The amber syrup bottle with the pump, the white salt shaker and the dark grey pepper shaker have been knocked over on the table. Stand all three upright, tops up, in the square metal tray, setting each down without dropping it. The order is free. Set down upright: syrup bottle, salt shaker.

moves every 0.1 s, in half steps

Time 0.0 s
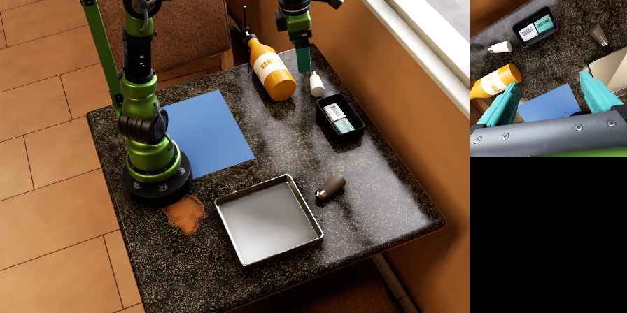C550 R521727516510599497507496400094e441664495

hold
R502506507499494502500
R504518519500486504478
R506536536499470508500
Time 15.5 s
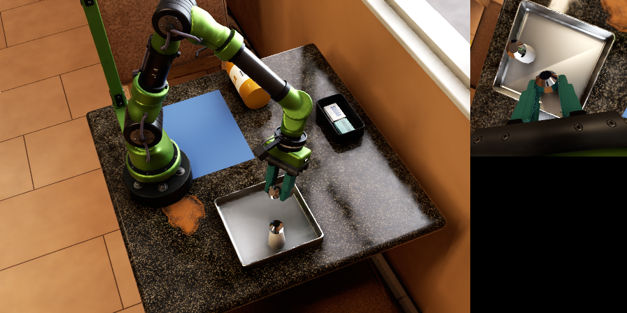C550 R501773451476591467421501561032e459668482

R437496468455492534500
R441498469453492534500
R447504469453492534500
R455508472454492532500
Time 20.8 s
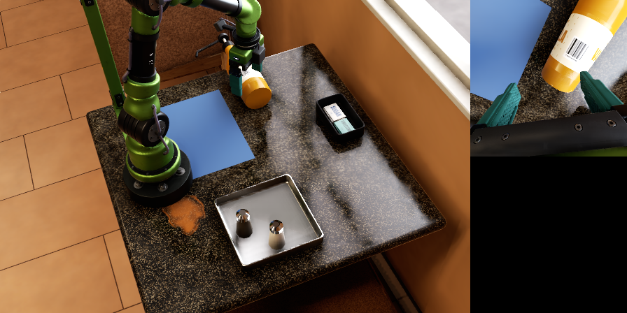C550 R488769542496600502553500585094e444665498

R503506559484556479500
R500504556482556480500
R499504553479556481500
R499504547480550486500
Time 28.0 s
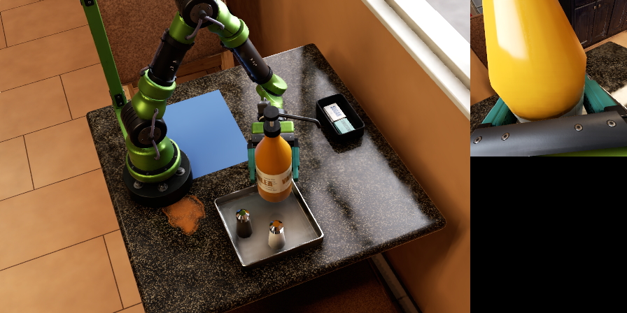C550 R501762453497535406400501504084e467674498

R508520479485478501500
R504512489490486498500
hold
R500498500500498500500
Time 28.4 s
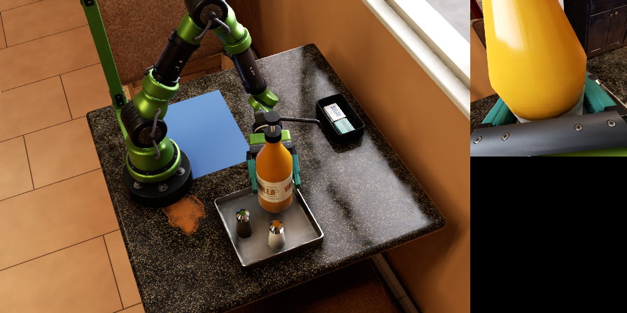C550 R503766450508527404400501492084e472677501

hold
hold
R500504500
R500514500
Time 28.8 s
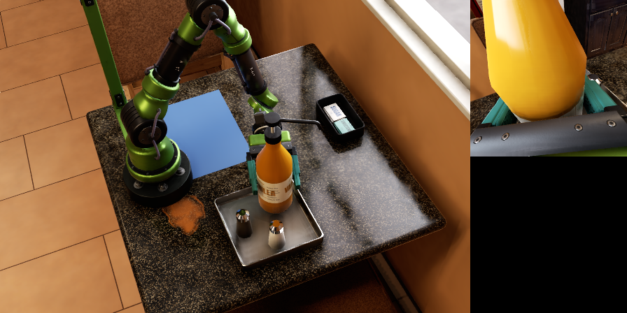C550 R503767450508528404400501491084e472677501

R499520502
R499518502499502502500
R500514500
R500510500
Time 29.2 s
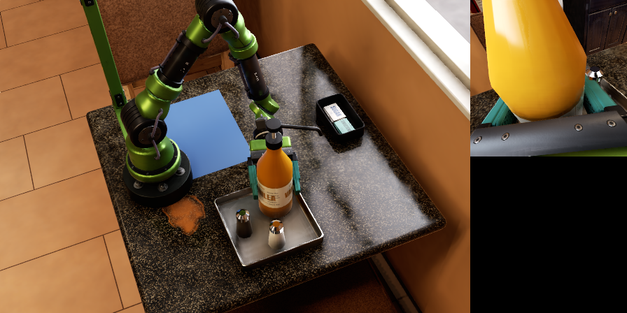C550 R503772450507527404400500492084e476681502

R499506502
R499504502
hold
hold
R500508500500500500510
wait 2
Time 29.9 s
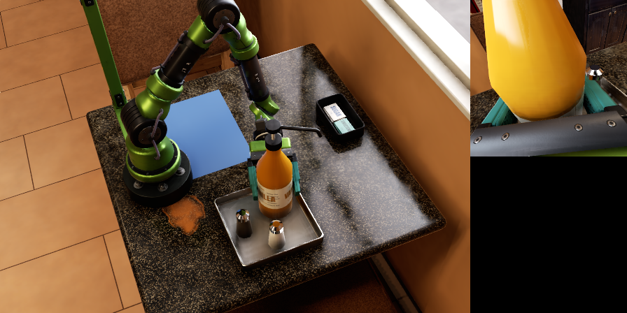C550 R502772450507527404400500493084e477682503

hold
hold
hold
R499500508
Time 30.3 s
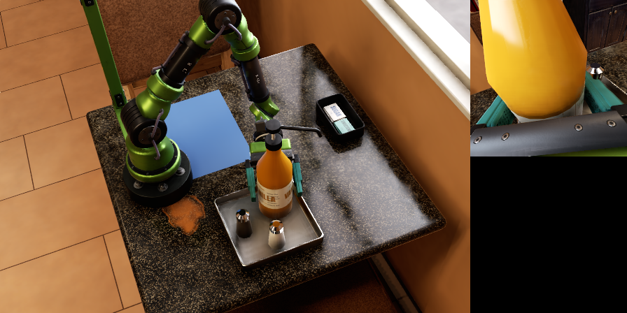C550 R502773450507527404400500493094e478683503

R499500521
R498498540
R496494562
R494488579e483496523
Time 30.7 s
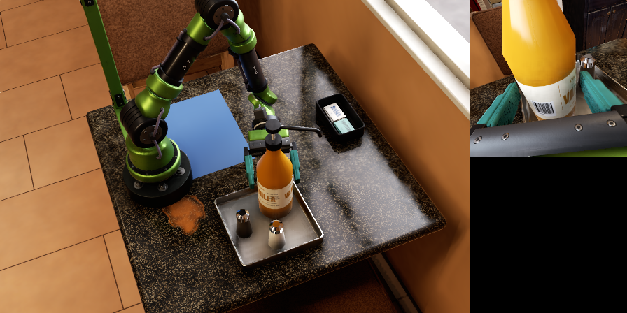C550 R502772461507527404400500492094e476683507

R493482585e481494523
R493480581
R495478571
R495478552
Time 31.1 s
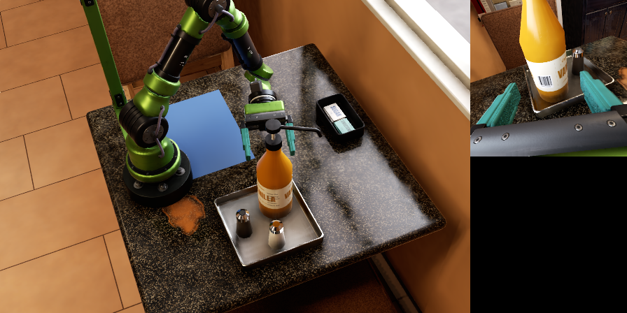C550 R500768478507527404400500492094e472681512

R496484533
R499492519
hold
R500500500
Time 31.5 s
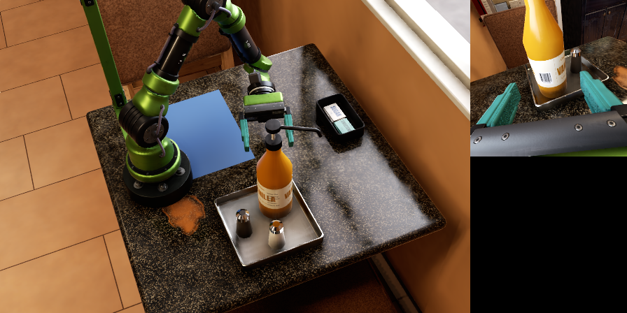C550 R500766481507527404400500492094e470681513

hold
hold
hold
hold
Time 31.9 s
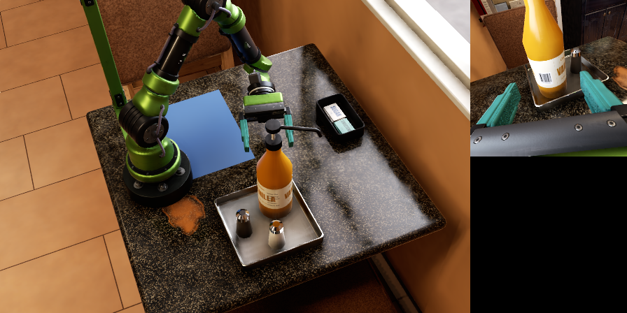C550 R500766481507527404400500492094e470681513

hold
hold
hold
hold
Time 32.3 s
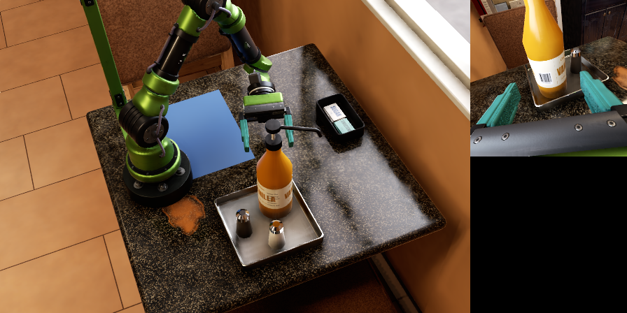C550 R500766481507527404400500492094e470681513

done
